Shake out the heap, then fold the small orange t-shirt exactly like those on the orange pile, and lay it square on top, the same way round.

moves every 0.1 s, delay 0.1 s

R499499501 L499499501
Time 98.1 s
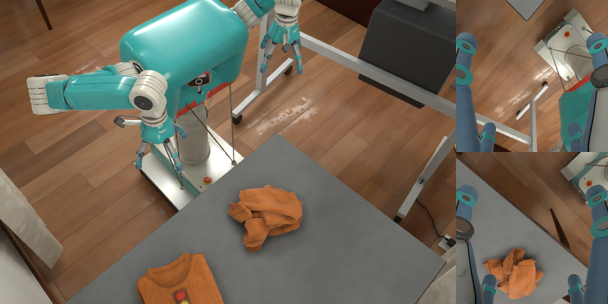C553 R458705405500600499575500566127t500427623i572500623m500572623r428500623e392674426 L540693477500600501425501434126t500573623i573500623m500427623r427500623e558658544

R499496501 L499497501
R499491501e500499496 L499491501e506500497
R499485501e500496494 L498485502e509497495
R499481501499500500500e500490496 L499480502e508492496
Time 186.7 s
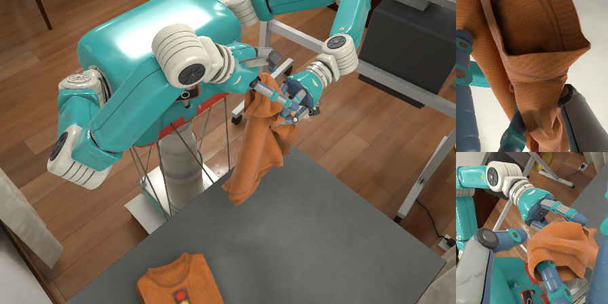C553 R518626389564562546445578471018t500479623i590500613m500511622r408500613e434645358 L524661392427526436566551445000t500509625i576500622m500496627r424500622e581645496

Rt500497499m500511500r497500497
Rt500501500m500502501r497500497
Rt500502500
hold
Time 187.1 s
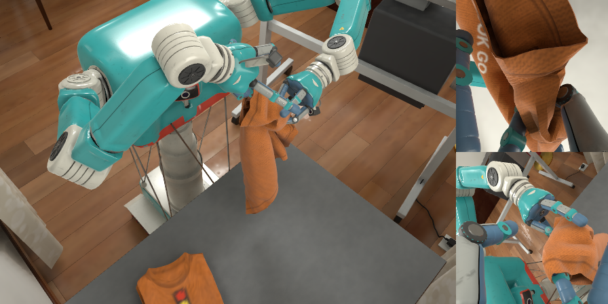C553 R518626389564562546445578471043t500472623i596500609m500528623r405500609e434645358 L524661392427526437566551445000t500509625i576500622m500496627r424500622e581645496

hold
hold
hold
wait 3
R496495498501500500500
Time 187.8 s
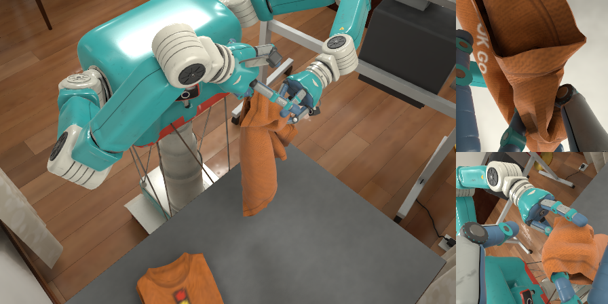C553 R518626389564562546445578471041t500473623i596500609m500527623r404500608e434645358 L524661392427526437566551445000t500509625i576500622m500496627r424500622e581645496

R492492495501501501500
R489490492501502501500
R488489491502502501500
R487488491502501501500
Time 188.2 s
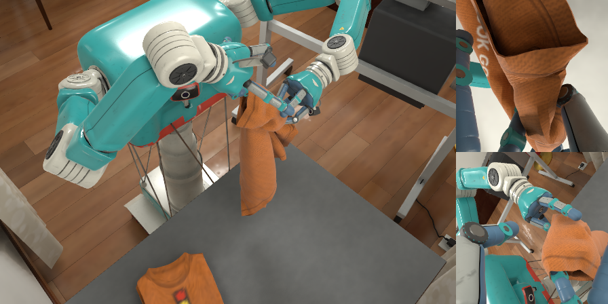C553 R515623386564561546444578473041t500473623i596500609m500527623r404500608e432644358 L524661392427526436566551445000t500509625i576500622m500496627r424500622e581645496

R487488491501501501500
R488488491501502501500
R488489491501502501500
R489490492502501501500
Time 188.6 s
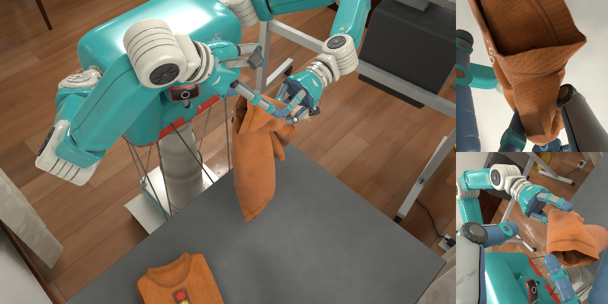C553 R510618382564561546442578476041t500473623i596500609m500527623r404500608e429641358 L524661392427526436566551445000t500509625i576500622m500496627r424500622e581645496

R491491494501501501500
R495494496
hold
hold
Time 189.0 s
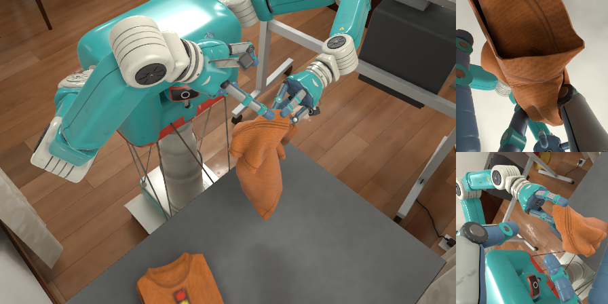C553 R507616379564562546441578478041t500473623i596500609m500527623r404500608e428640358 L524661392427526436566551445000t500509625i576500622m500496627r424500622e581645496

hold
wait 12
R497499500501501501500t500493500m500507500 L502492504499500496500
R496499499502501501500t500490500m500509500 L505486508498501491500
R495500498502501501500t500492500m500508500 L507483509497501489500
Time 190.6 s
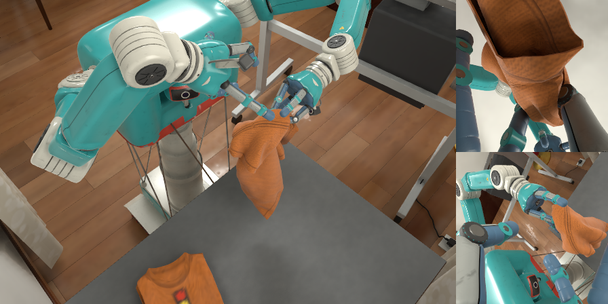C553 R507616379564562546440577479044t500472623i596500609m500528623r404500608e428640358 L525660392428527436567549445000t500509625i576500622m500496627r424500622e581644497

R496500498502502501500 L507484509498501489500
R496501498503502502500 L507484508498501489500
R496501498503502502500 L507484509497502488500
R496501498502502501500 L506485509497502488500
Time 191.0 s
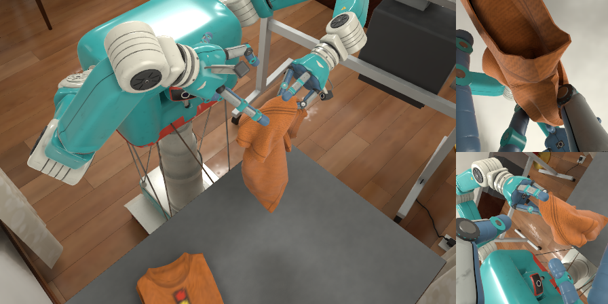C553 R505616378564561547438577483059t500464623i596500609m500536623r404500608e426641358 L528653396432536437573536442000t500509625i576500622m500496627r424500622e578637501

R496501498502502501500 L505486508497502488500
R495501498502502502500 L505488506497502488500e492486506
R495501498503502502500 L504490505496502488500
R496501498503502502500 L503491505496504488500
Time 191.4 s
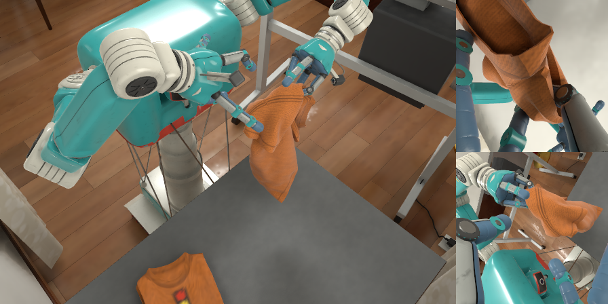C553 R503617376564561547436576488059t500464623i596500609m500536623r404500608e425642357 L531648399437545437576520438000t500509625i576500622m500496627r424500622e575631504

R496502498502502502500 L504492505496506488500
R496502497502502502500 L503492504496506488500
R495502497503502501500 L503492504496506488500
R495502498503502501500 L502493504496507488500
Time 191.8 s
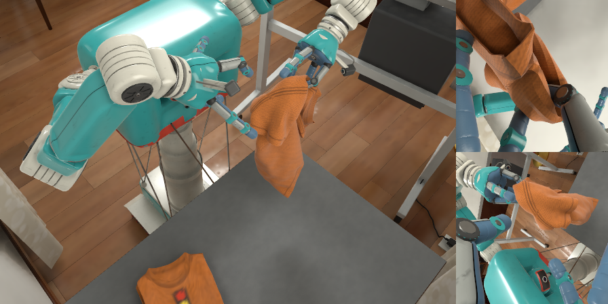C553 R502619375563561548434574493059t500464623i596500609m500536623r404500608e423643356 L533646401441552438573502432000t500509625i576500622m500496627r424500622e574629505

R495502498503502502500 L502493504495507487500
R496503498503502502500 L502493504495507487500
R496503498503502502500 L502493504495507487500
R495503497503502502500 L502493504495507487500
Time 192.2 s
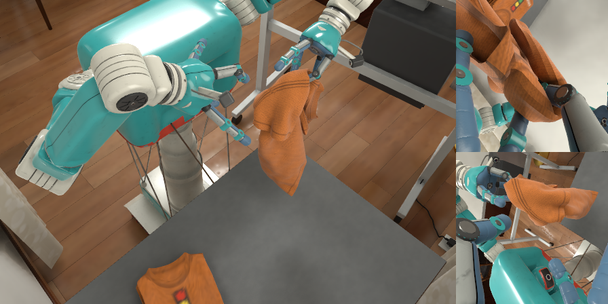C553 R500620374563560549432573498059t500464623i596500609m500536623r404500608e421644355 L535643402445559441564484425000t500509625i576500622m500496627r424500622e572627504

R495503497503502502500 L502494504496507487500
R496503498503502502500 L502494503496507487500
R496504498503503502500 L502494503495507487500
R496504498503503502500 L501494504495507486500
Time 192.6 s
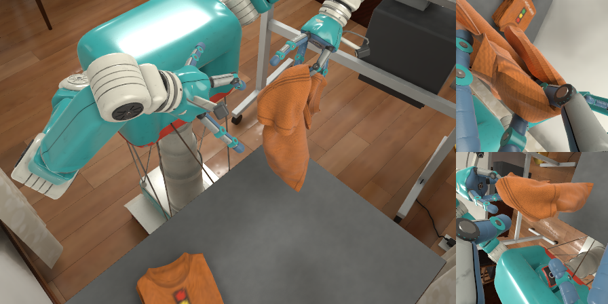C553 R499622372563560550430571504059t500464623i596500609m500536623r404500608e419646354 L536641403450565442551468420000t500509625i576500622m500496627r424500622e571626503

R496504498503502502500 L501494504495507486500
R496504498503502502500 L501495503495507486500
R496504498503503502500 L502495503495507486500
R496504498503503502500 L501495503495508486500
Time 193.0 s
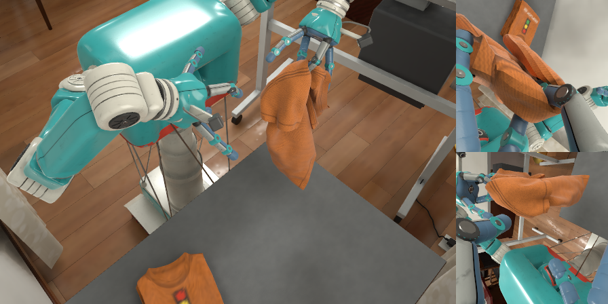C553 R497625371563559550428569510059t500464623i596500609m500536623r404500608e416648353 L537640404458570442534453419000t500508625i576500622m500496627r424500622e570624504

R495505498503502502500 L501495503495508486500
R496505498503502503500 L501496503495508486500
R497505499503503503500 L501496503494508486500e496495504
R497505499503503502500 L501496503494508486500
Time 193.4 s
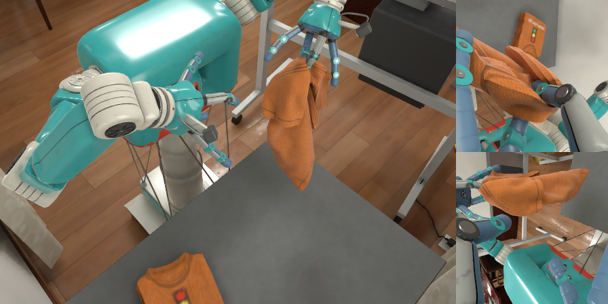C553 R496627369563559550426565516059t500464623i596500609m500536623r404500608e414649352 L538638405466573441513441420000t500508625i576500622m500496627r424500622e569623504

R496505499504502502500 L501496503495508485500
R496505498504502502500 L501497503497509486500
R497505498503503502500 L501497503498510487500
R498505499503503502500 L501497502499511487500
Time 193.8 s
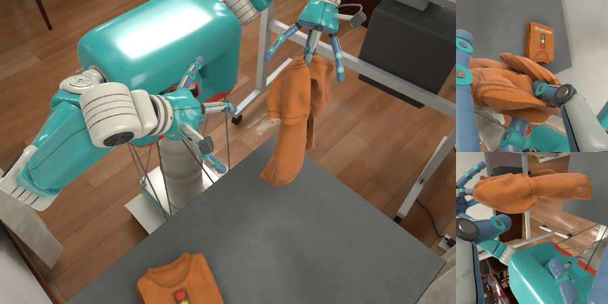C553 R494630369563558551425562523059t500464623i596500609m500536623r404500608e411652351 L539638406474575439490435424000t500508625i576500622m500496627r424500622e567621505

R498506500503503502500 L501496502499512486500
R497506499503502502500 L501497502500511486500
R497505499503502502500 L501497502500510488500
R498503501 L500497501499506493500
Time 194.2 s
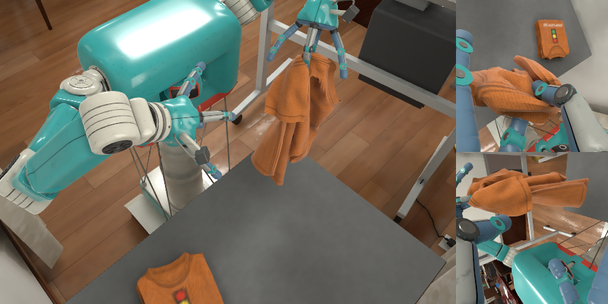C553 R494633368564558551424558529059t500464623i596500609m500536623r404500608e409653351 L540637407479579443464439429000t500508625i576500622m500496627r424500622e566621503

R499500501501501501500
R500498501
L499498501500500500500
hold
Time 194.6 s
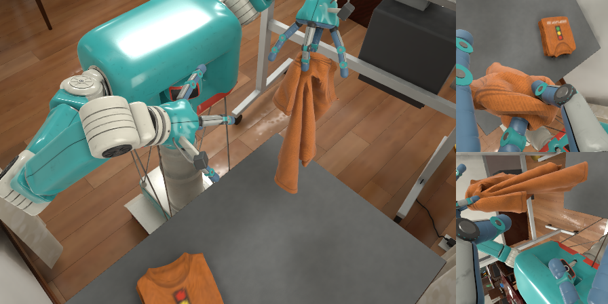C553 R494634368564558551424556531059t500464623i596500609m500536623r404500608e408654350 L541637407481580443457441432000t500508625i576500622m500496627r424500622e566620503

hold
hold
R499502501501501500500 L500498502500505494500
R498505500503502502500 L501498502499510488500
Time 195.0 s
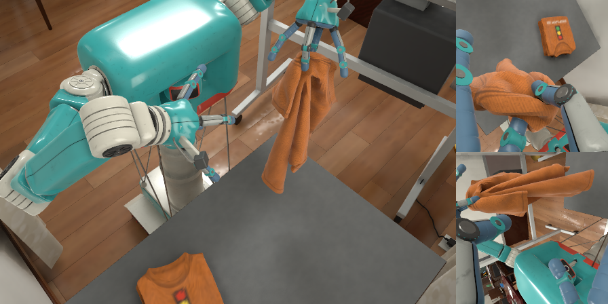C553 R494634368563558551424556531059t500464623i596500609m500536623r404500608e408654350 L541636407481580443457441432000t500508624i576500622m500496627r424500622e566620503

R497506499503502503500 L501497501499511486500
R498506500503502502500 L501497502499511487500
R499507500503503502500 L501497502499511487500
R498507500503503503500 L501497502499511487500
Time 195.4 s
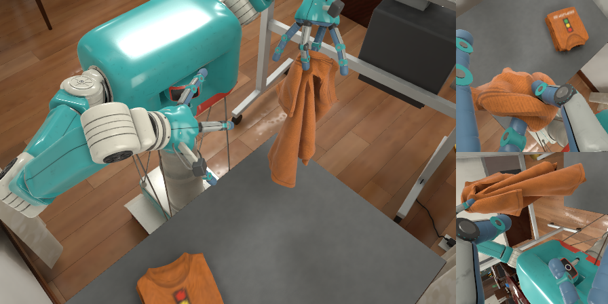C553 R493637367563557552423553536059t500464623i596500609m500536623r404500608e407656350 L542636407487582444437450441000t500508624i576500622m500496627r424500622e565620502

R498507500503503503500 L501497501499511487500
R499507500503502503500 L501498501500511487500
R499507500503502502500 L501498502500511487500
R498508500503503502500 L501498502499511487500
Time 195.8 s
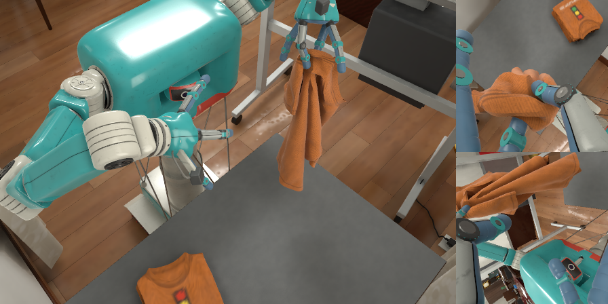C553 R493641367563558552422547542059t500464623i596500609m500536623r404500608e405657350 L543636408494583445419464454000t500508624i576500622m500496627r424500622e564619501

R498508500503503503500 L500498502499511487500e498497503
R498508501503502503500 L500497502499511487500
R499508501503502502500 L500498502499511487500
R499509500503502502500 L500499502499511487500
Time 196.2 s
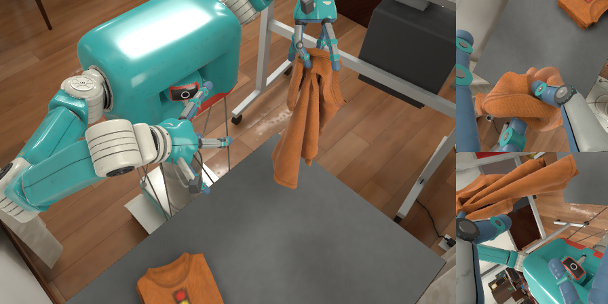C553 R492645367563557552422542547059t500464623i596500609m500536623r404500608e402659349 L543635408501583445407480469000t500508624i576500622m500496627r424500622e563618501

R498509500503502503500 L500498502500511488500
R498508500503503503500 L500498502501510489500
R499508500502503502500 L500499501502510489500
R499509500502502502500 L500499501503511489500
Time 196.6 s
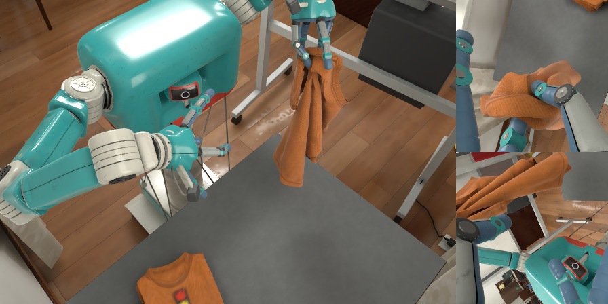C553 R492649367563557553423537551059t500464623i596500609m500536623r404500608e400661349 L544635408506582444401497485000t500508624i576500622m500496627r424500622e563618501

R499509500503502502500 L500498502504511489500
R499509500503502503500e493501501 L500498502504510489500
R498508500503502503500 L500498502503510489500
R498508501502502502500 L500498502503510490500
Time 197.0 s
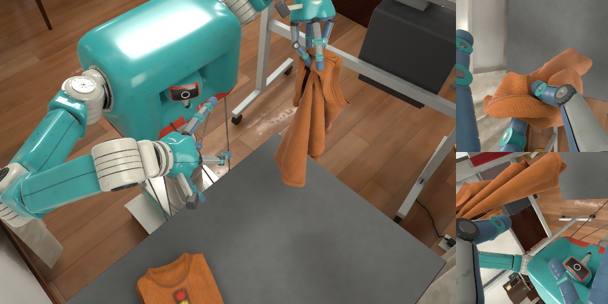C553 R492654366562557553423532555059t500464623i596500609m500536623r404500608e398662349 L544635409511584447401514501000t500508624i576500622m500496627r424500622e562618499

R499509501502502502500 L500499502504509490500
R499509500502502502500 L500499501503509490500
R499509500503502502500 L499498501503510490500
R499508501503502502500 L499498501503510491500
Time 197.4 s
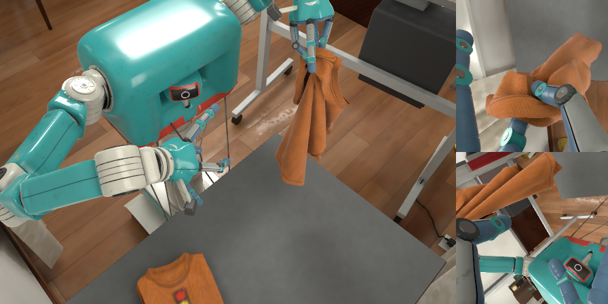C553 R492658366562557553424528559059t500464623i596500609m500536623r404500608e396663349 L545635409516584449405528516000t500508624i576500622m500496627r424500622e562618498

R499508501502502502500 L500498501503509491500
R499508500502502502500 L501499502503508491500
R500508500502502502500 L500499502503508491500e497497501
R500508501502502502500 L499499501503509491500
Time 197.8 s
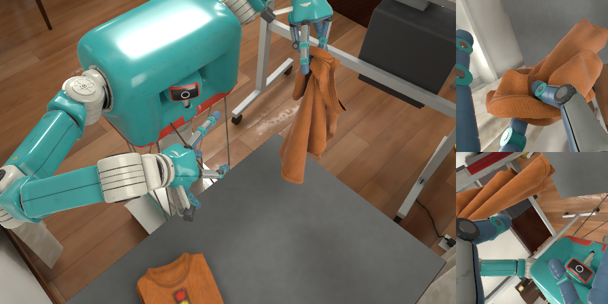C553 R491662366562557554425523562059t500464623i596500609m500536623r404500608e395665349 L545635409521584450413539531000t500508624i576500622m500496627r424500622e561617497

R499508501502502502500 L499498501503509491500
R499508501502502502500 L500499502503508491500
R499507501502502502500 L500499502503508492500
R499507501502502502500 L499498501503508492500
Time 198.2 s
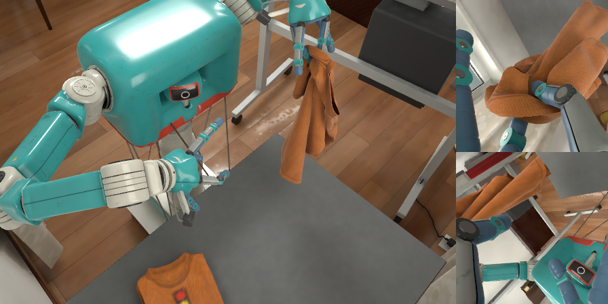C553 R492667366562557554426519565059t500464623i596500609m500536623r404500608e393666349 L546635410525583451424549543000t500508624i576500622m500496627r424500622e560617497

R499507500502502501500 L499498501502507492500
R499507500502501501500 L499499501502507493500
hold
R501501500 L501500500501501499500t500467471
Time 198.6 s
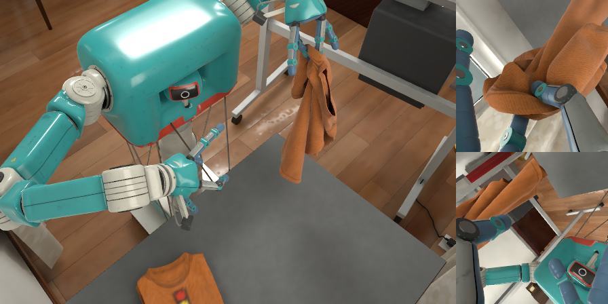C553 R491670366562557554428515567059t500464623i596500609m500536623r404500608e392667349 L545635410529582451436555553000t500508624i576500622m500495627r424500622e560616497

L500498501
hold
hold
hold
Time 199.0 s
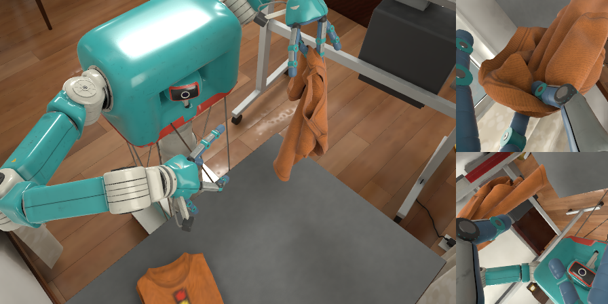C553 R491670366562557554428515567059t500464623i596500609m500536623r404500608e392667349 L546635410530582451437555554000t500508624i576500622m500496627r424500622e560616497

R500499500
hold
hold
hold
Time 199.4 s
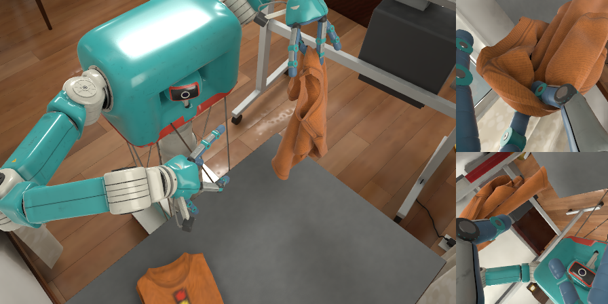C553 R491671366562557554427515567059t500464623i596500609m500536623r404500608e392668349 L546635410530582451437555554000t500508624i576500622m500496627r424500622e560616497

hold
hold
hold
hold
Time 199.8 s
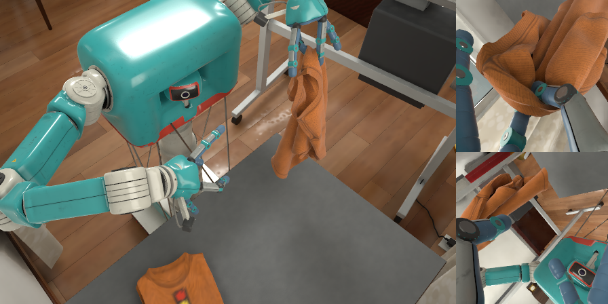C553 R492671366562557554427515567059t500464623i596500609m500536623r404500608e392668349 L546635410530582451437555554000t500508624i576500622m500496627r424500622e560616497

hold
hold
hold
hold
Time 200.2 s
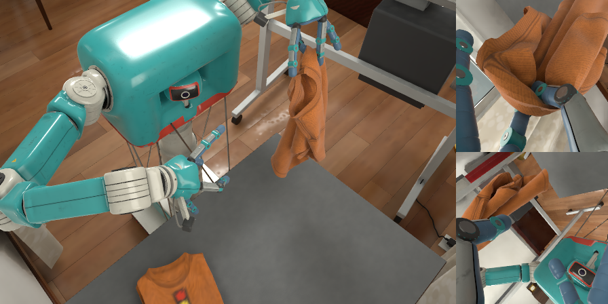C553 R492671366562557554427515567059t500464623i596500609m500536623r404500608e392668349 L546635410530582451437555554000t500508624i576500622m500496627r424500622e560616497

hold
hold
hold
hold
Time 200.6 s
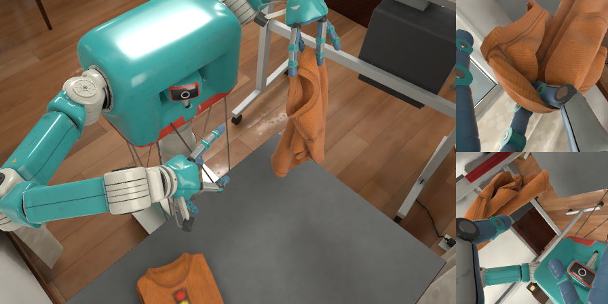C553 R492671366562557554428515567059t500464623i596500609m500536623r404500608e392668349 L546635410530582451437555554000t500508624i576500622m500496627r424500622e560616497

hold
hold
hold
hold
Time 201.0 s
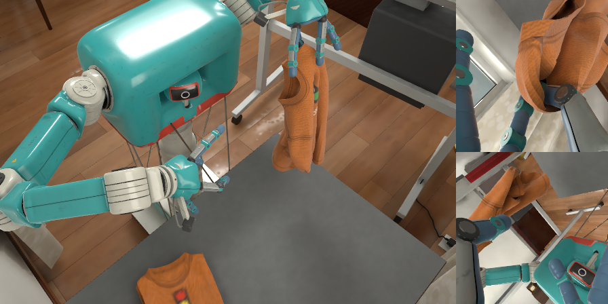C553 R491671366562557554428515567059t500464623i596500609m500536623r404500608e392668349 L546635410530582451437555554000t500508624i576500622m500496627r424500622e560616497

hold
hold
hold
hold
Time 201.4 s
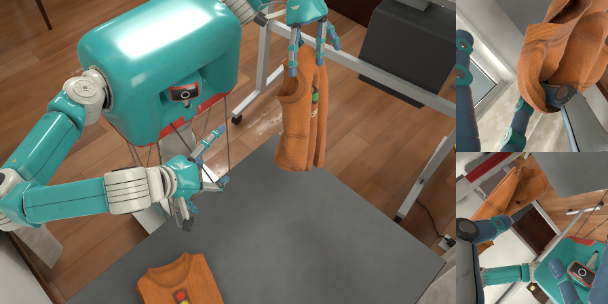C553 R491671366562557554428515567059t500464623i596500609m500536623r404500608e392668349 L546635410530582451437555554000t500508624i576500622m500496627r424500622e560616497

hold
hold
hold
hold
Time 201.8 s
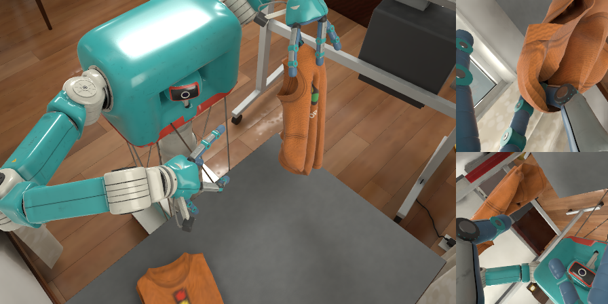C553 R491671366562557554428515567059t500464623i596500609m500536623r404500608e392668349 L546635410530582451437555554000t500508624i576500622m500496627r424500622e560616497

hold
hold
hold
hold
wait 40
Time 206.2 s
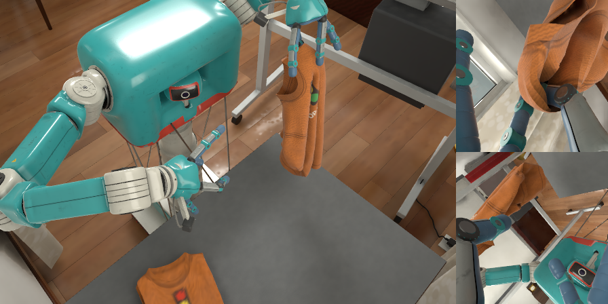C553 R491671366562557554428515567059t500464623i596500609m500536623r404500608e392668349 L546635410530582451437555554000t500508624i576500622m500496627r424500622e560616497

hold
hold
hold
hold
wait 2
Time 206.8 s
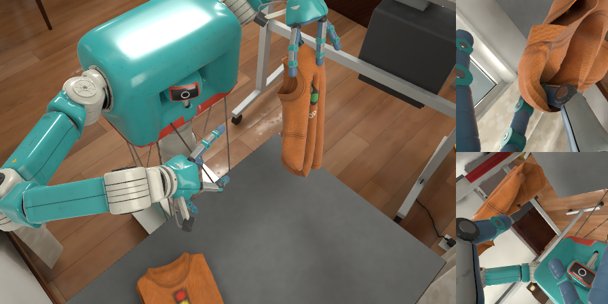C553 R491671366562557554428515567059t500464623i596500609m500536623r404500608e392668349 L546635410530582451437555554000t500508624i576500622m500496627r424500622e560616497

hold
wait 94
R502500507501504499500t500497500m500504500
R505500514501507497500
R506501518501508496500t500497500m500503500
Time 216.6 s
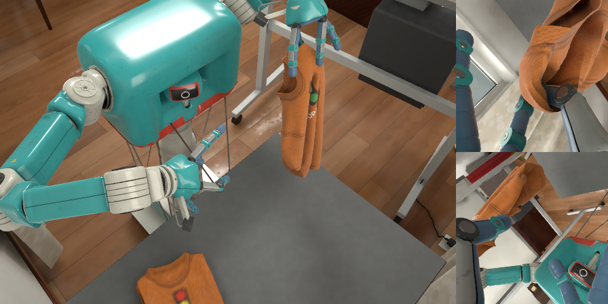C553 R492671367563556553429515569061t500463623i596500609m500537623r404500608e391667350 L546635410530582451437555554000t500508624i576500622m500496627r424500622e560616497

R506501518501508496500
R507501518502509496500
R508501519502510496500
R509501520502511495500
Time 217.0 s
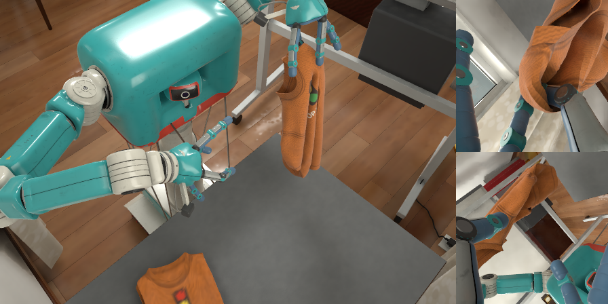C553 R496672374573551545439517578066t500460623i596500609m500539623r404500608e388667351 L546635410530582451437555554000t500508624i576500622m500496627r424500622e560616497

R510501521501511495500
R511502520502511495500
R512502519502511495500
R512502519501511495500
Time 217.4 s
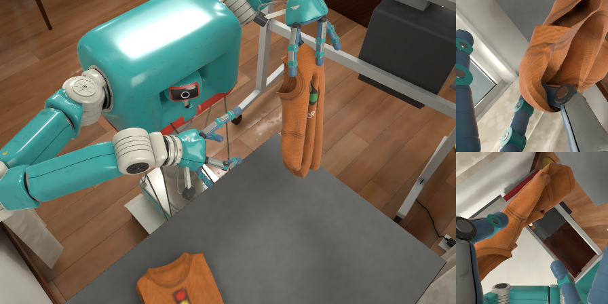C553 R501673382583545534454519587066t500460623i596500609m500539623r404500608e386663352 L546635410530582451437555554000t500508624i576500622m500496627r424500622e560616497

R512501519501511494500
R513502519501511494500
R513502517501511494500
R513501516501510494500
